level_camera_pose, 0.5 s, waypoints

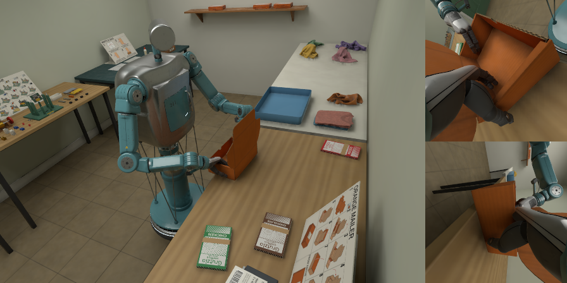R -15 899 1053, 62 76 -20, 43 -11 90, 4, tips 16 38 123, 21 58 124, 4 57 124. L 123 893 1227, 39 92 0, 49 -21 84, 76, tips 16 0 124, 21 -91 125, 4 -91 125. Base. Camera 1686, -5 55 83, 100 9 0
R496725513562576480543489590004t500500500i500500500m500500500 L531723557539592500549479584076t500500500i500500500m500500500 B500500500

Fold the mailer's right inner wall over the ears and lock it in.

R504725493563575481541488590000t502522491i500489496m500494497 L536723539540592498548481586076t500498500i500499500
